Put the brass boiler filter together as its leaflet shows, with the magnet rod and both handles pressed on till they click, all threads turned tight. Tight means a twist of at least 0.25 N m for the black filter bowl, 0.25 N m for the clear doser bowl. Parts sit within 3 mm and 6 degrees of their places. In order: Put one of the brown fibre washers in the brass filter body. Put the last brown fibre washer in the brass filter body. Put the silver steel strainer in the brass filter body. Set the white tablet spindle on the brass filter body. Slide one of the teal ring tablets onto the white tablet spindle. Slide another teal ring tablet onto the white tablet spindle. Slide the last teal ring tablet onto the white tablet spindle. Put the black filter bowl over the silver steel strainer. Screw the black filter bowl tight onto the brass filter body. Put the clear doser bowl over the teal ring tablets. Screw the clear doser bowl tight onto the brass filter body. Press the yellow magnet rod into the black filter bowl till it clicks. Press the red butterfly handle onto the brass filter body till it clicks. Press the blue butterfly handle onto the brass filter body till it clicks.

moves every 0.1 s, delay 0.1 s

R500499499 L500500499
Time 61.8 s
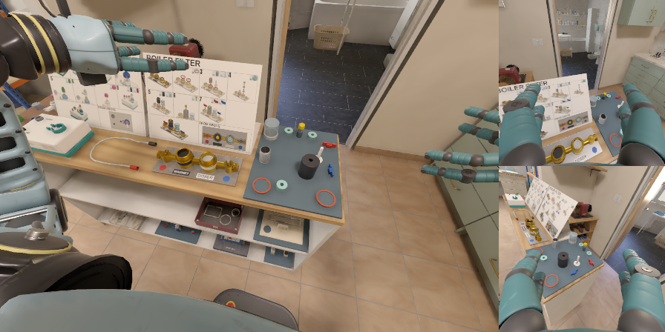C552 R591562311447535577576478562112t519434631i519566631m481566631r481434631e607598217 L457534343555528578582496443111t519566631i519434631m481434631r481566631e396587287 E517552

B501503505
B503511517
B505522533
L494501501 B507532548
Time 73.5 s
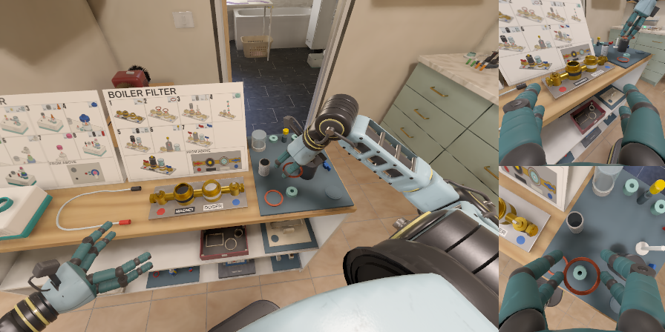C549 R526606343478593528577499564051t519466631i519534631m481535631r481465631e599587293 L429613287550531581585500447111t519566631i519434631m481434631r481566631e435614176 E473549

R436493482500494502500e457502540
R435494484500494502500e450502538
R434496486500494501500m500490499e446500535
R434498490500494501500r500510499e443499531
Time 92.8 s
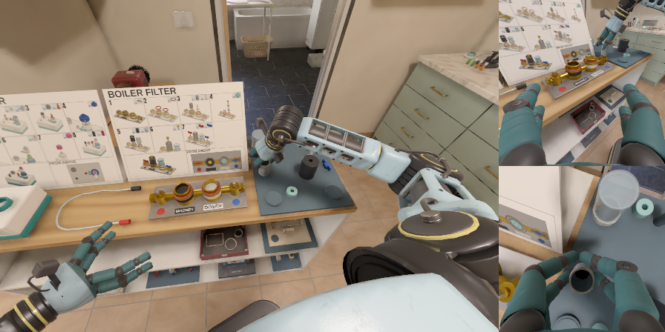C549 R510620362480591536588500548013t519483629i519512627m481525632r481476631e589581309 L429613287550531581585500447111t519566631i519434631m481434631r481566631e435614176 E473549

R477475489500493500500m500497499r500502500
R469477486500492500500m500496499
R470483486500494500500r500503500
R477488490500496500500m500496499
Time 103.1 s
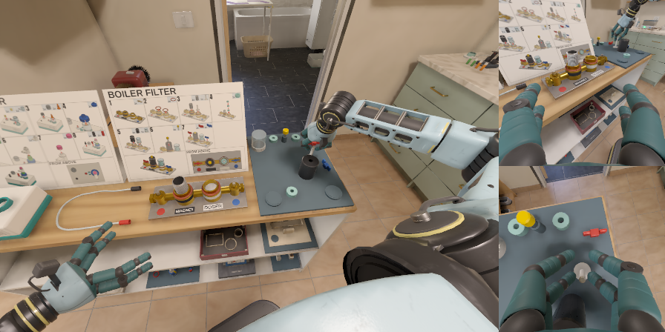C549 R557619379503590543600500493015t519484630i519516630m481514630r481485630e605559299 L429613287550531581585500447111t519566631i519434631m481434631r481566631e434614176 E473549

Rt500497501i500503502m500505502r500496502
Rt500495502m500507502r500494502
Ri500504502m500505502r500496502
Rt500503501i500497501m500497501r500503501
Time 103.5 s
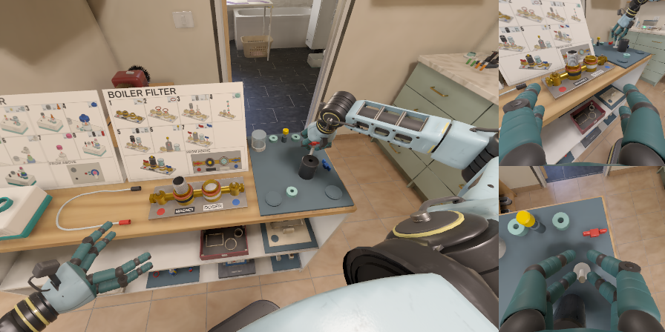C549 R557619379503590543600500493015t519484631i519515630m481516631r481484631e605559299 L429613287550531581585500447111t519566631i519434631m481434631r481566631e434614176 E473549

hold
Rt500505500i500496500m500495500r500505500
Rt500505500i500495500m500494500r500506500
Rt500505500i500495500m500494500r500506500
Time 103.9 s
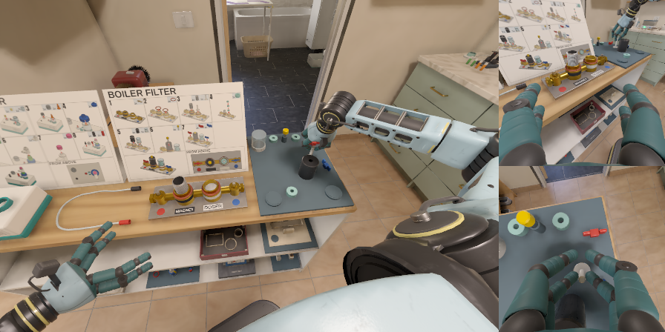C549 R557619379503590543600500493007t519488631i519512631m481512631r481488631e605559299 L429613287550531581585500447111t519566631i519434631m481434631r481566631e434614176 E473549

Rt500505500i500495500m500499500r500501500
R499499498t500505500i500495500m500500499r500500499
R498493498500498501500t500502499i500498499m500493498r500506498
R495486497499496500500t500506496i500491495m500485494r500514494
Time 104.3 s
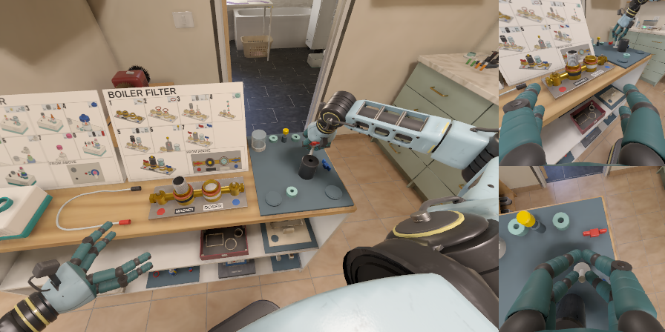C549 R557619379503590543600500493000t519494632i519507631m481512632r481488632e605559299 L429613287550531581585500447111t519566631i519434631m481434631r481566631e434614176 E473549

R484480494499492500500t500502498i500496497m500492497r500508497
R471480490498489500500t500501499i500497498
R466483488499488500500m500493497
R467487488499490500500i500497499
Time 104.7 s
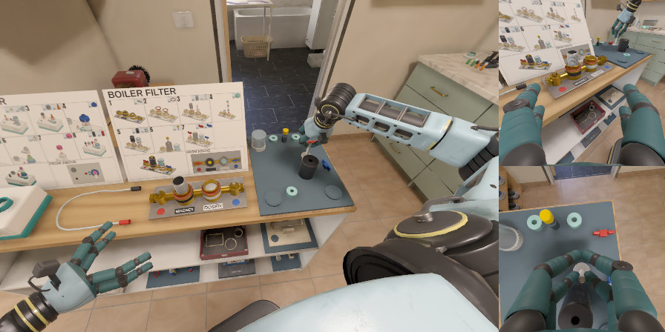C549 R550612377499591542600500503000t519493630i519507630m481511632r481489632e605559299 L429613287550531581585500447111t519566631i519434631m481434631r481566631e434614176 E473549

R476492490499493500500
R484495492499496500500
R492497495
R496498497500499500500
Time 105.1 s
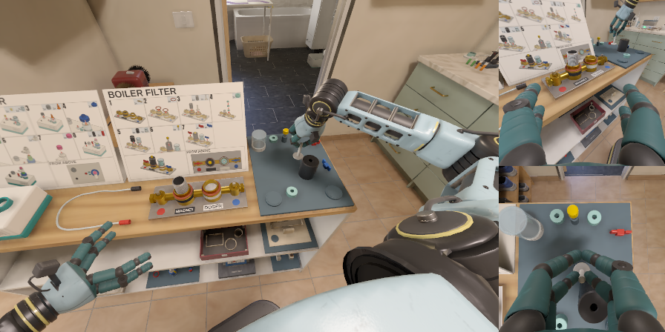C549 R542610374496591540599500511000t519493630i519507630m481511632r481489632e602564302 L429613287550531581585500447111t519566631i519434631m481434631r481566631e435614176 E473549

hold
hold
hold
R487496493500496500500
R472492486500493500500
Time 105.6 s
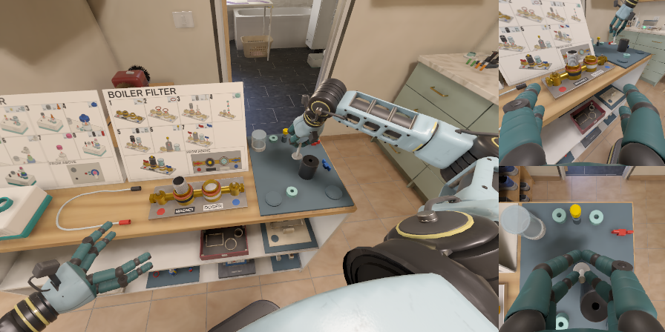C549 R541610374495591540599500512000t519493630i519507630m481511632r481489632e602564302 L429613287550531581585500447111t519566631i519434631m481434631r481566631e435614176 E473549

R455489478500489500500
R446487473499487500500
R441487470499486500500
R440487469499486500500
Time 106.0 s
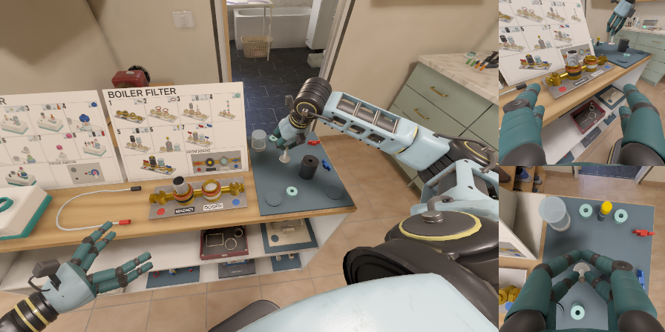C549 R526606367490592539597500525000t519493630i519507630m481511632r481489632e597570306 L429613287550531581585500447111t519566631i519434631m481434631r481566631e435614176 E473549

R440489469500486501500
R440490469500486501500
R439490469500486501500
R439491469500485501500
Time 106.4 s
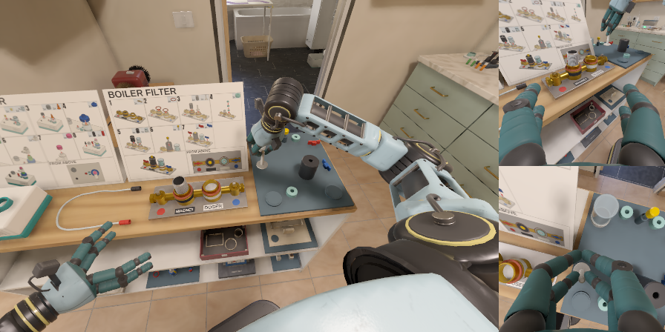C549 R505603356484592536591500541000t519493630i519507630m481511632r481489632e584578314 L429613287550531581585500447111t519566631i519434631m481434631r481566631e435614176 E473549

R439492470501485501500
R439494470501485501500
R440496471501484501500
R443498472501484502500
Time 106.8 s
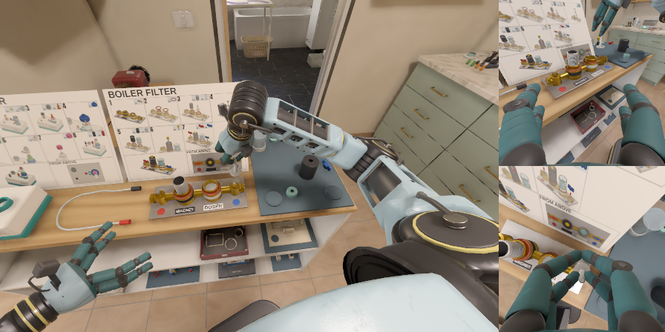C549 R481600345477591533581500558000t519493630i519507630m481511632r481489632e563582321 L429613287550531581585500447111t519566631i519434631m481434631r481566631e435614176 E473549

R453502477501484502500
R465505482501486502500
R480508490501490502500
R492508495501494502500
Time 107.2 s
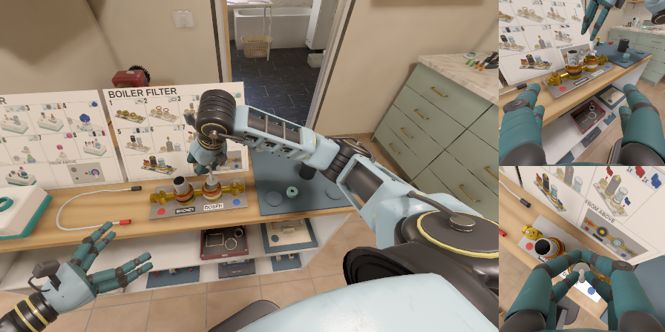C549 R468601339471591530571500570000t519493630i519507630m481511632r481489632e554582322 L429613287550531581585500447111t519566631i519434631m481434631r481566631e435614176 E473549

R499506498
R501503499
hold
hold
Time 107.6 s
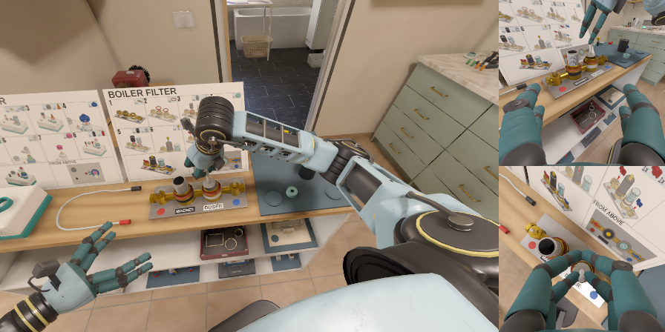C549 R466603338468590530569500573000t519493630i519507630m481511632r481489632e554583322 L429613287550531581585500447111t519566631i519434631m481434631r481566631e435614176 E473549

R501500500
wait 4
R501500499
hold
hold
hold
R502503498501500499500
R503506498
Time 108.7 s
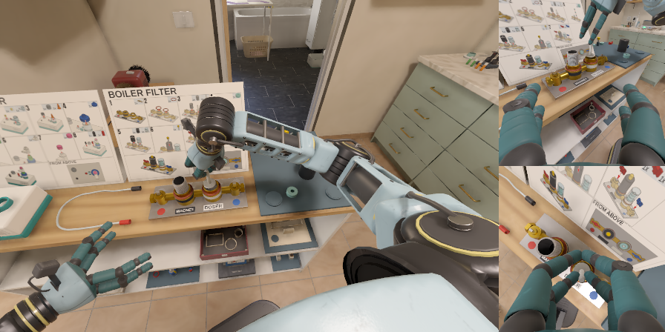C549 R466603338468590529569500573000t519493630i519507630m481511632r481489632e554583322 L429613287550531581585500447111t519566631i519434631m481434631r481566631e435614176 E473549

R503510498
R502512498
R501512499
R500510499
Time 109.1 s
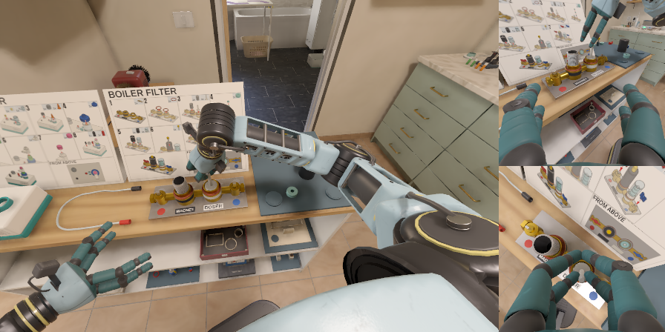C549 R467607338469590530569499573000t519493630i519507630m481511632r481489632e555584321 L429613287550531581585500447111t519566631i519434631m481434631r481566631e435614176 E473549

hold
R501503499
hold
hold
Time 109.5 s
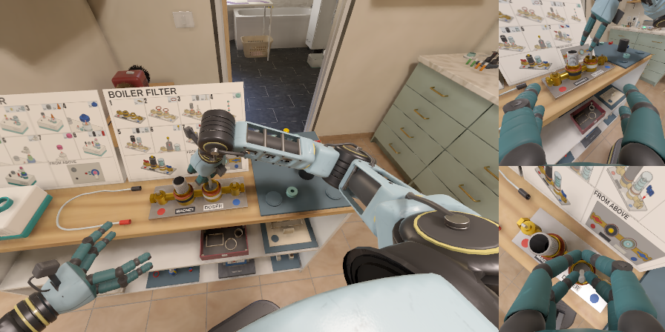C549 R467609338469590530569499573000t519493630i519507630m481510632r481489632e556585321 L429613287550531581585500447111t519566631i519434631m481434631r481566631e435614176 E473549

Rt500499500i500500499m500495498r500505498
R501499500t500488501i500511501m500507500r500493500
Rt500477501i500524501m500520500r500480500
R501496499t500474501i500527501m500524500r500476500
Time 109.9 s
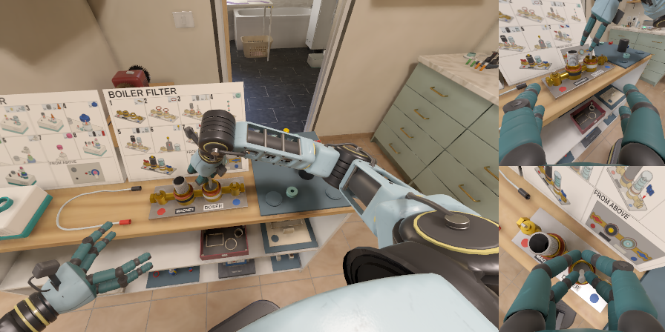C549 R467609338469590530569499573009t519486631i519512631m481514632r481486631e556585321 L429613287550531581585500447111t519566631i519434631m481434631r481566631e435614176 E473549

R502488499500501500500t500483500e495499501
R506479499500503499500m500510499
R523480500499508499500
R542487501498513499500
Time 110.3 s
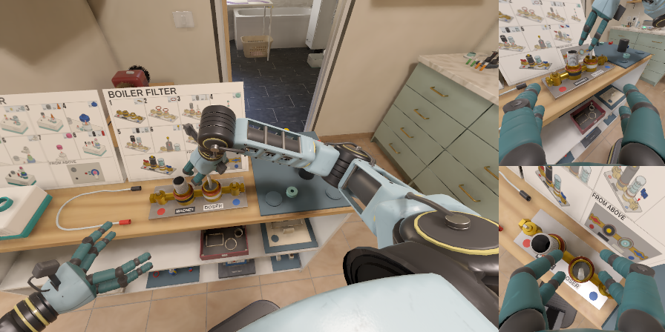C549 R467606338470590530570499572052t519465632i519534631m481534632r481466632e555585321 L429613287550531581585500447111t519566631i519434631m481434631r481566631e435614176 E473549

R558497502497516499500
R565504502497516499500
R567509502498516498500
R567512503498515498500
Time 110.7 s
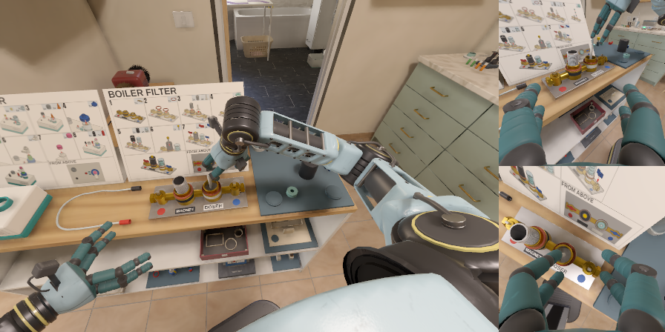C549 R487604339476591533582501558054t519465631i519536631m481536631r481464631e573582317 L429613287550531581585500447111t519566631i519434631m481434631r481566631e435614176 E473549

R565515507498515498500
R564517511498515498500
R562519514498515499500
R559520514499514499500
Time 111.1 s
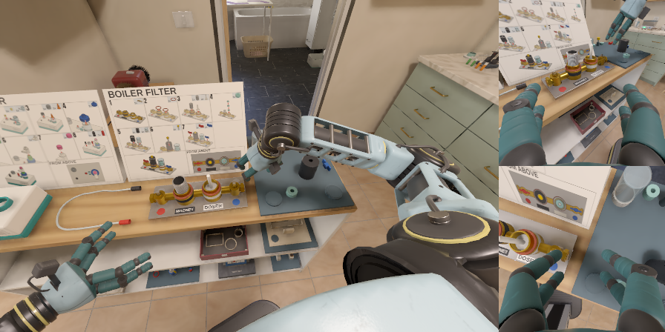C549 R507608341482592534590501544055t519465631i519536631m481536631r481464631e589577310 L429613287550531581585500447111t519566631i519434631m481434631r481566631e435614176 E473549

R553519507500513499500
R546518498500512499500
R536515489500510499500
R525512486499509499500
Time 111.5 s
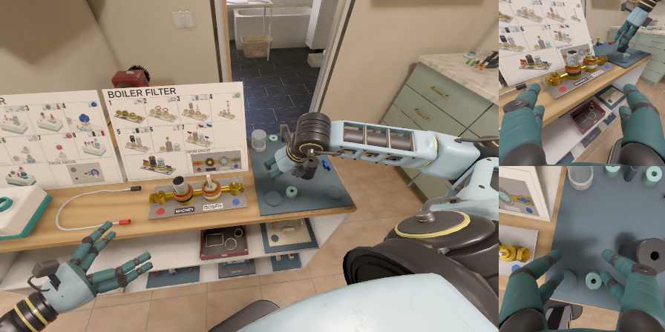C549 R526615344489593536596500529055t519465631i519536631m481536631r481464631e604561300 L429613287550531581585500447111t519566631i519434631m481434631r481566631e434614176 E473549

R514510488
R507508492
R502505496500501500500
R501502498
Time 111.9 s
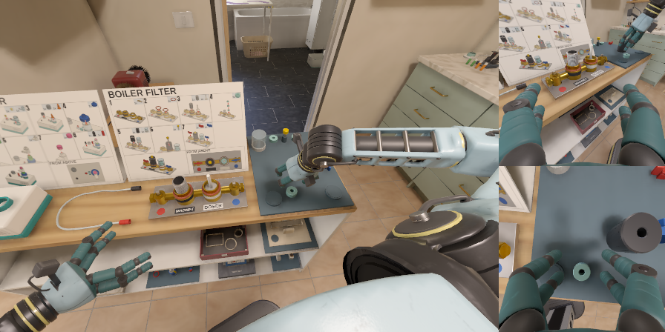C549 R533619341492593536598500521055t519465631i519536631m481536631r481464631e607552296 L429613287550531581585500447111t519566631i519434631m481434631r481566631e434614176 E473549

hold
R500500499
hold
R500501499t500505500i500495500m500495500r500505500
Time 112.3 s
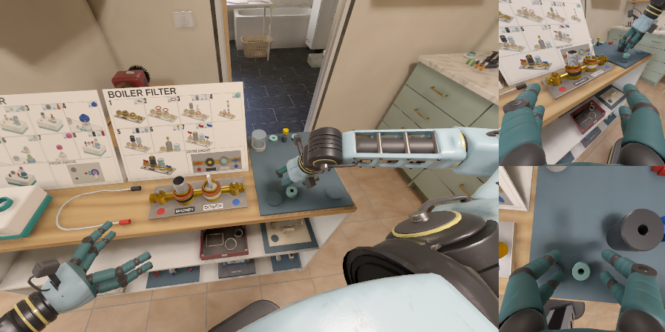C549 R533620340492593536598500521055t519465631i519536631m481536631r481464631e608552296 L429613287550531581585500447111t519566631i519434631m481434631r481566631e434614176 E473549

R499506499
R499513499t500505500i500495500m500495500r500505500
R499518499t500503499i500496499m500496499r500504499
R499520499t500508498i500488497m500488497r500513497
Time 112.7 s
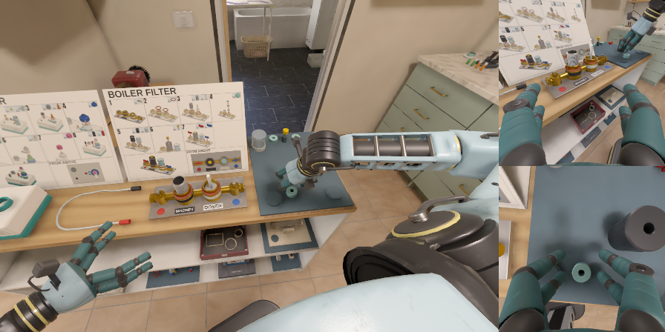C549 R533624340492593536598500521044t519470631i519531631m481531631r481469631e607555297 L429613287550531581585500447111t519566631i519434631m481434631r481566631e434614176 E473549

R499516499t500500499i500499500m500499500r500501500
R499511499t500498501
R500505499
hold
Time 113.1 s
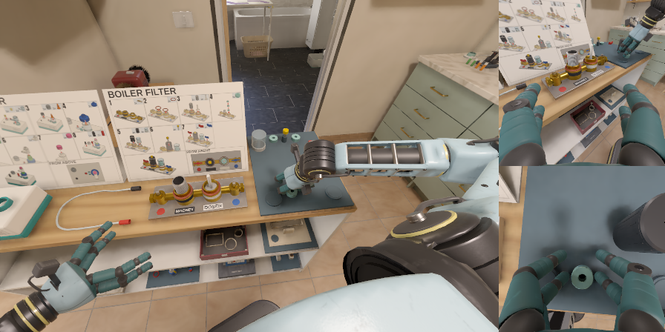C549 R532629340492593536598500521041t519471631i519528631m481528631r481471631e607558297 L429613287550531581585500447111t519566631i519434631m481434631r481566631e434614176 E473549

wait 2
Rt500506500i500495500m500495500r500505500
hold
Rt500506500i500495500m500495500r500505500
Rt500502500i500499500m500499500r500502500
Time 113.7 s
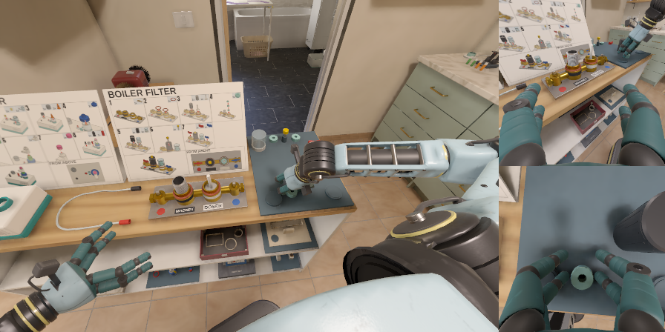C549 R532629340492593536598500521035t519475631i519526631m481526631r481474631e607558297 L429613287550531581585500447111t519566631i519434631m481434631r481566631e434614176 E473549

Rt500506498i500492498m500492498r500509498
Rt500511496i500484495m500484495r500517495
R497495502500499500500t500513495i500480493m500479493r500522492
R493487507500497500500t500496502i500504502m500498501r500501500
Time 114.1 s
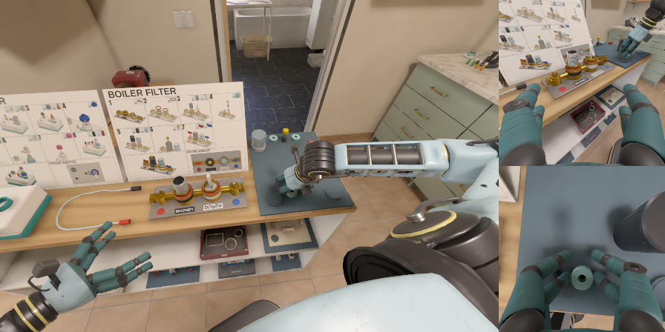C549 R532629340492593536598500521019t519482630i519518629m481523631r481477631e607558297 L429613287550531581585500447111t519566631i519434631m481434631r481566631e434614176 E473549

R484480510500494499500t500491503
R474476509500491499500
R470478505499491500500
R475483501500493500500m500496499
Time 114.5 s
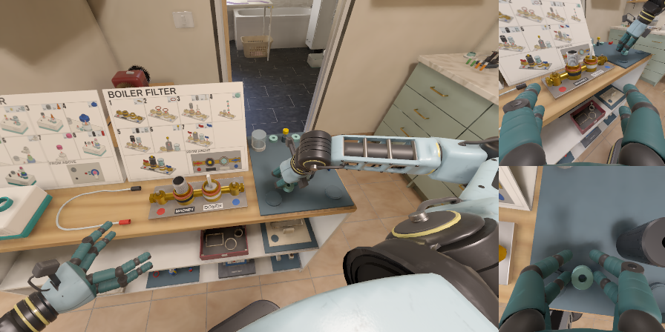C549 R528623343491593535596499527024t519479631i519520631m481524632r481476631e604563299 L429613287550531581585500447111t519566631i519434631m481434631r481566631e434614176 E473549

R484489498500496500500r500503500
R492494498m500495499
Rm500495499
Rr500504499
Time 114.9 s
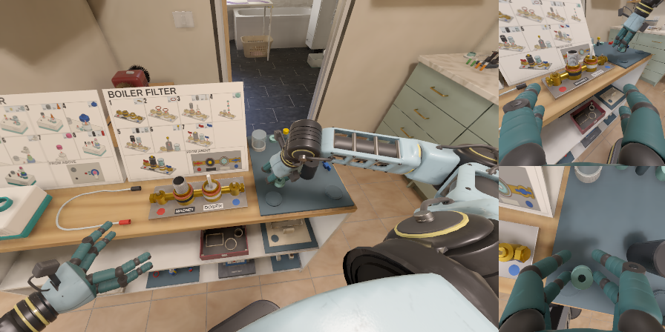C549 R521619344489593534594499533027t519478631i519522631m481523632r481476632e600570303 L429613287550531581585500447111t519566631i519434631m481434631r481566631e435614176 E473549

Rr500505499
Rm500495498
Rr500506498
R498498498500499500500
R488492495500497500500r500506498
